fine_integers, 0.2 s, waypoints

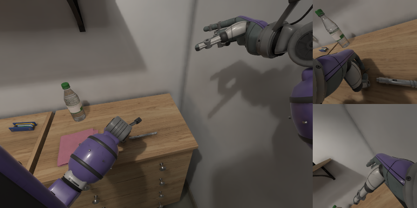R 548 145 467, -11 94 -34, 98 15 11, 72, tips 15 -12 123, 16 105 124, 6 44 75, -10 40 66. L 429 416 0, 15 -4 -99, -24 -97 0, 7, tips 17 -31 107, 18 -63 108, 6 -43 74, -10 -40 66. Camera 131 43 586, 66 39 -64, 51 -86 0
54839,14505,46673,-12786,-16151,-10280,7199,1510,-1230,12299,1554,10547,12382,590,4390,7467,-1017,4003,6605,42872,41593,-48,30912,-3831,2400,668,1732,-3147,10651,1772,-6283,10784,593,-4346,7444,-1020,-4004,6636

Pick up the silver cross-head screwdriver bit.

54828,14513,46676,-12781,-16149,-10279,7192,1492,-1200,12307,1571,10563,12422,591,4389,7456,-1021,4018,6648,42873,41596,-291,30914,-3833,2412,668,1730,-3125,10662,1716,-6240,10790,581,-4347,7455,-1017,-3983,6658
